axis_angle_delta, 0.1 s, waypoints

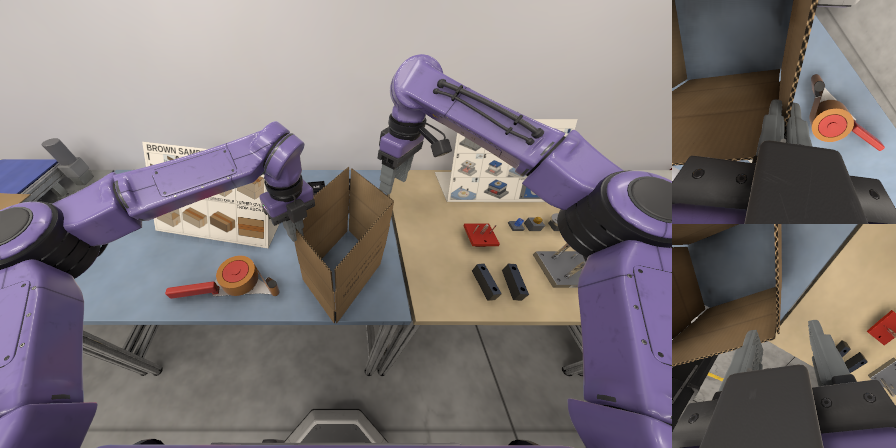R 594 -134 317, 0 0 -100, 73 -69 0, 51. L 495 94 248, -2 -2 -100, -59 81 -1, 7. Base. Head 0 49. Camera 128 1 694, 66 0 -75, 0 -100 0

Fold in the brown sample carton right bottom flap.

right position: -0.1 0.2 -0.4; rotation: -0.41 -0.02 -0.91 0.8
left position: 0.1 0.0 -0.2; rotation: -0.57 -0.09 -0.82 0.7; gripper: 0.0
base: 0.0 0.0 0.0
head: -0.3 0.0
